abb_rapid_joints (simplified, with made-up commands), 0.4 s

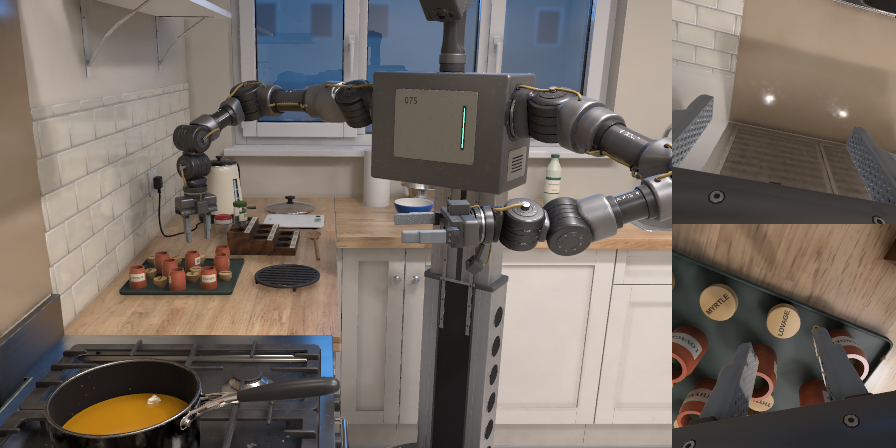R joints 49 91 -73 94 -66 -1 20, 305 -658 996, -1 0 -100, -96 30 1, 47. L joints 67 62 -100 124 20 -6 64, 531 155 1209, 60 -80 -3, 80 60 0, 109. Torso joints 899. Base. Camera 1454 673 1496, -78 -57 -26, -59 81 1
T_ROB_R: MoveAbsJ [49.0,91.1,-72.9,93.7,-66.4,-0.7,19.7], v10, fine, tool0;
T_ROB_R: g_MoveTo 47.1;
T_ROB_L: MoveAbsJ [67.0,61.6,-99.5,124.1,20.4,-5.8,64.5], v10, fine, tool0;
T_ROB_L: g_MoveTo 109.5;
Set_torso [899.4];
Set_base [0.0,0.0,0.0];

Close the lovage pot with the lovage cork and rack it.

T_ROB_R: MoveAbsJ [48.1,90.8,-73.7,93.3,-64.5,-0.9,19.7], v20, fine, tool0;
